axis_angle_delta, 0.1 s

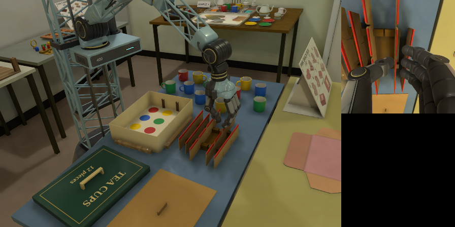R 928 24 118, 10 2 -99, 95 28 10, 14, tips 0 -21 175, 30 16 178, 0 16 178, -30 16 178. Base. Camera 1525 -777 767, -64 56 -52, 69 72 -8

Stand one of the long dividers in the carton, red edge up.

position: 0.0 0.2 -1.6; gripper: 1.1; thumb: 0.0 0.1 0.0; index: 0.0 0.1 0.0; middle: 0.0 0.1 0.0; ring: 0.0 0.1 0.0
base: 0.0 0.0 0.0
